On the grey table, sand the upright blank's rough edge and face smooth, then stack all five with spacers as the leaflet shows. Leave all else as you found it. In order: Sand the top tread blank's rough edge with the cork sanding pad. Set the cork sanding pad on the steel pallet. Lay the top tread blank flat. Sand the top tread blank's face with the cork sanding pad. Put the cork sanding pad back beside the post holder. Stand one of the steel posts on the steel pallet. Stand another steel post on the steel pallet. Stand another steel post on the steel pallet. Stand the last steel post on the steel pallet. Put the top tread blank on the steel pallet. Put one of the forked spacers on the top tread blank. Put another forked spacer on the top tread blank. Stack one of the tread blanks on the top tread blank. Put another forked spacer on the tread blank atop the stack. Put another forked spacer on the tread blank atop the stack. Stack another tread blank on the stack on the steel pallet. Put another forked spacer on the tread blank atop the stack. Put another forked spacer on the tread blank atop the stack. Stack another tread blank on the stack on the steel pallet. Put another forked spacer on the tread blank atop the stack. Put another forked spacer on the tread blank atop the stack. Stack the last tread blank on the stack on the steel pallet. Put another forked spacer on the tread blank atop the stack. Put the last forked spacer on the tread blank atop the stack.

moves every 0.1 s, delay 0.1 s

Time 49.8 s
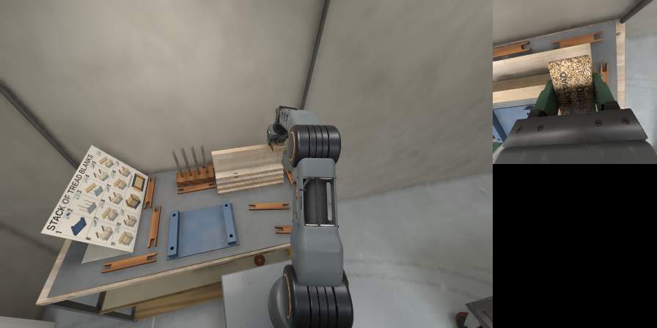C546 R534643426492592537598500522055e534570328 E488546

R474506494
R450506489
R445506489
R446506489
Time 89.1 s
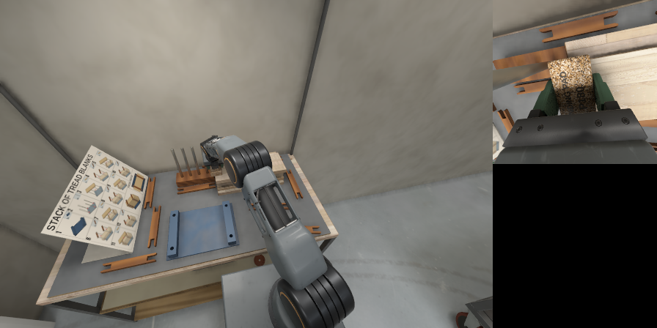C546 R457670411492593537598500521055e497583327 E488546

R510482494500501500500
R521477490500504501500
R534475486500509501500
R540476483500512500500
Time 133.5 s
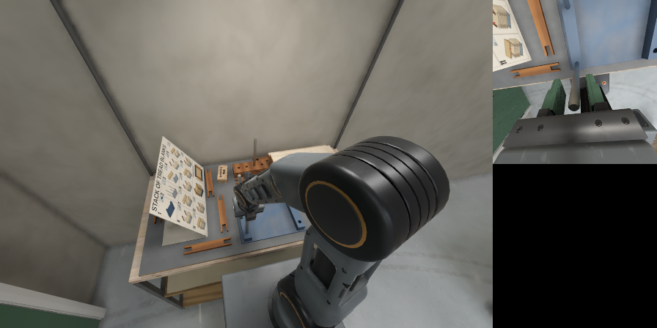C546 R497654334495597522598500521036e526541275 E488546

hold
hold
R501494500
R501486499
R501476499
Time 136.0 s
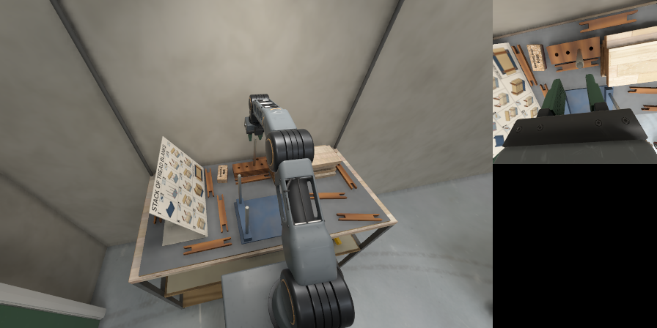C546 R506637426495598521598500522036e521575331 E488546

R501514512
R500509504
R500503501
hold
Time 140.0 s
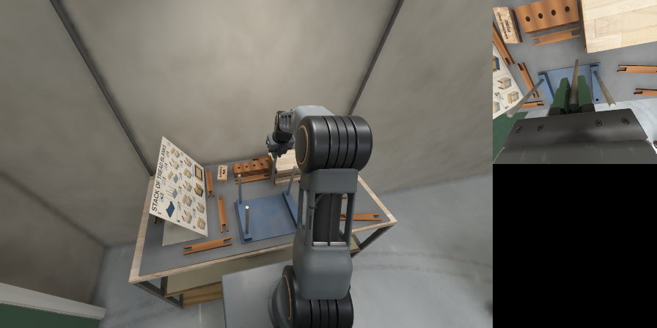C546 R530638392495597522598500522013e531552308 E488546

R529500452
R529501452
R529501452
R529501452
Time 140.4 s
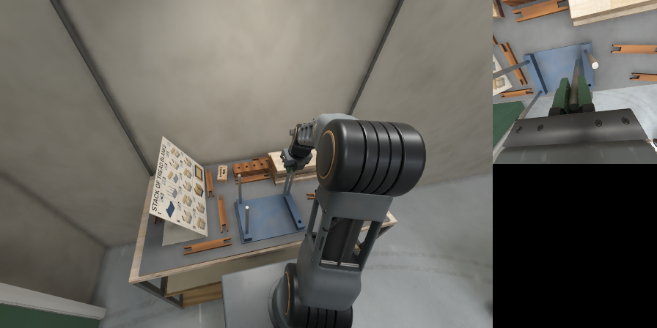C546 R542638372495597522598500522013e534545292 E488546

R528502453
R527503455
R524505460
R516508474
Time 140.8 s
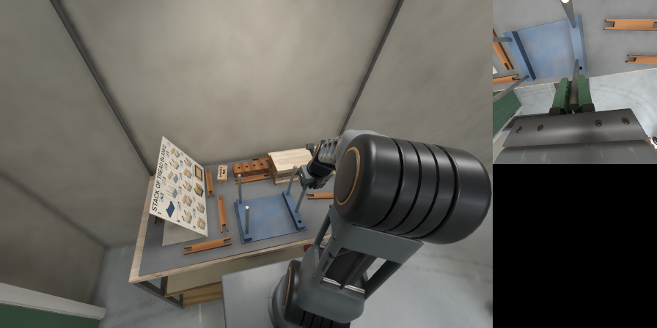C546 R553639352495597522598500522013e535541278 E488546

R508511488
R502508497
R501503500
R500500500
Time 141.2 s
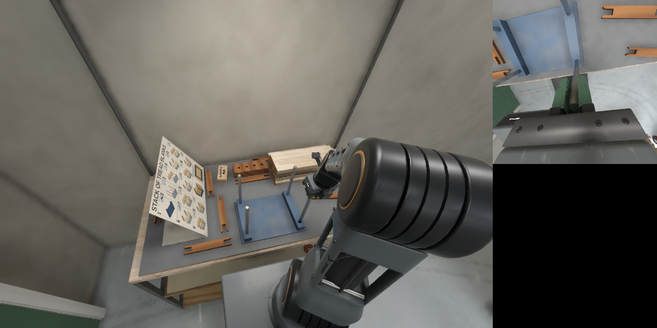C546 R556643347495598522598500522013e535541275 E488546

hold
hold
R500500499
R499502498
R498504498
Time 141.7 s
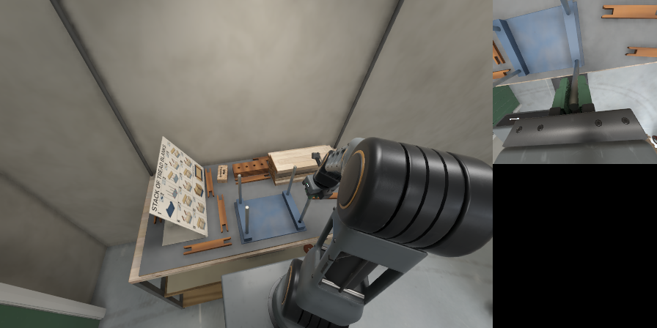C546 R556643347495598522598500522013e535541276 E488546

R498505498
R499505499
R499505500
R500505500
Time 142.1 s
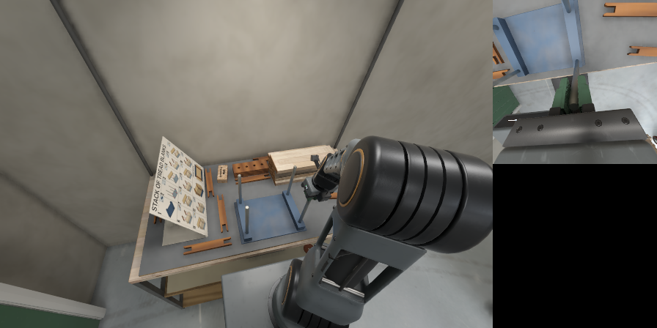C546 R556645346495598522598500522013e535541276 E488546

R500505500
R500505500
R500505500
R500506500
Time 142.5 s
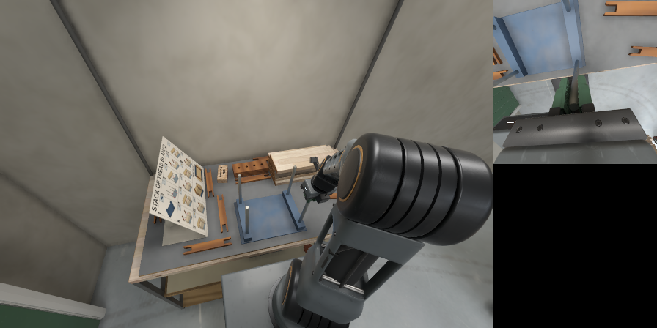C546 R555648346495598522598500521013e536541278 E488546

R500506500
R500505500
R500505500
R500505500
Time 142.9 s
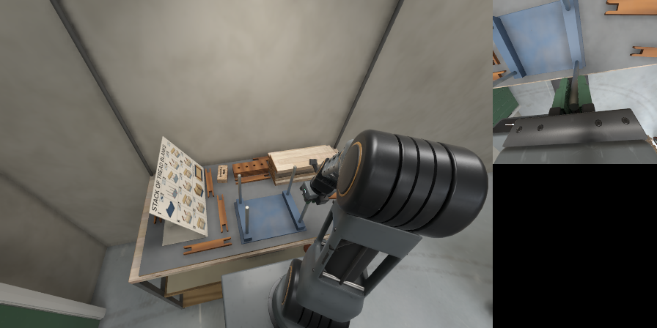C546 R556650346495598522598500522013e537541280 E488546

R500506500
R500505500
R500505500
R500504500
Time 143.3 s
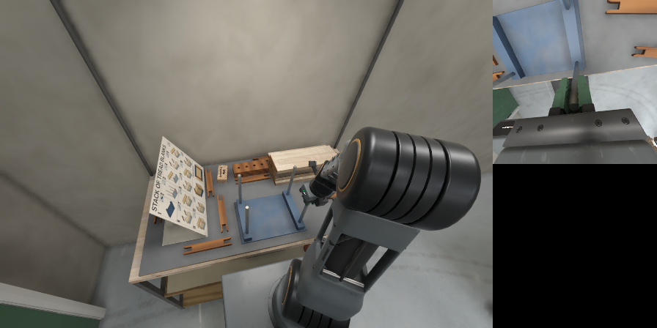C546 R556653346495598522598500521013e537542282 E488546

hold
hold
R500500500
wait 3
R500500500500500500522
hold
hold
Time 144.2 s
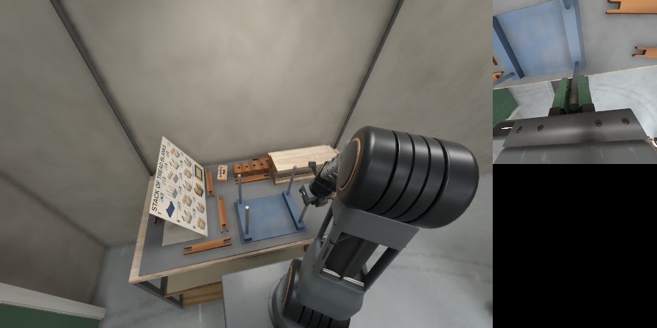C546 R556653346495598522598500522013e538542283 E488546

hold
hold
hold
hold
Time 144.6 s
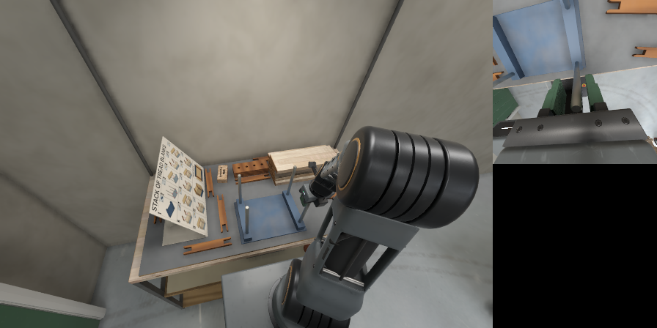C546 R556653346495598522598500522035e538542283 E488546

hold
hold
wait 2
R500495500
R500488499
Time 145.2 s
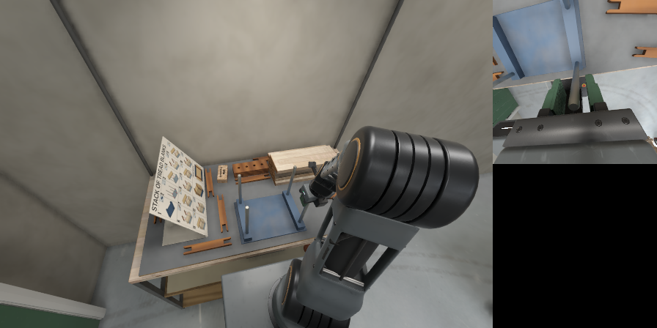C546 R556653346495598522598500522035e538542283 E488546

R501475500502501500500
R504465503504502499500
R507462515510506496500
R510465528516511493500
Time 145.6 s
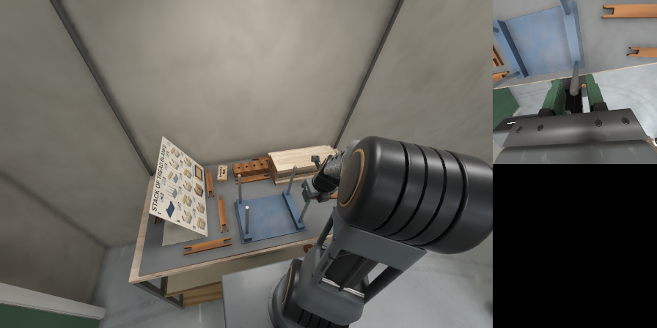C546 R556644347496597525598499520035e535540275 E488546

R510474536519517494500
R509484538520520497500
R507492540520521501500
R506496540521521505500
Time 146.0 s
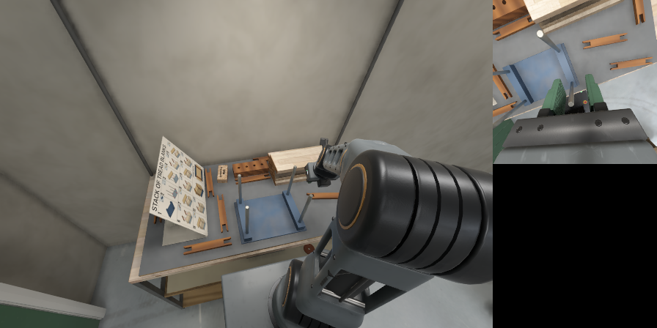C546 R560632360511587547599489496035e533540271 E488546

R505498540521519508500
R504499539521517511500
R502500539521516514500
R501500539521514517500
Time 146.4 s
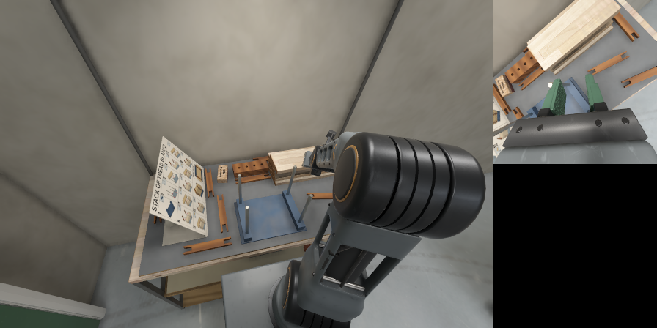C546 R563631377519572567594505468035e535541281 E488546

R501501539521511519500
R502501538520509520500
R503501537519507522500
R503501536518506524500
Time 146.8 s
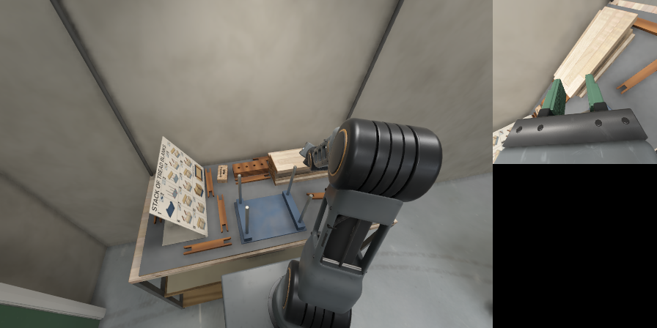C546 R563630393515554583582540458035e539545293 E488546

R504502536517504525500
R505502536516503525500
R506502536515501526500
R506503537514499526500
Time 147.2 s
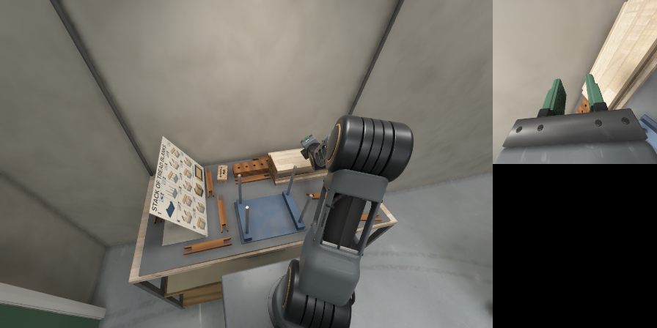C546 R565631409505536593558575468035e544552306 E488546

R507504537513497526500
R506504537513496527500
R505503535512494526500
R504503531511493523500
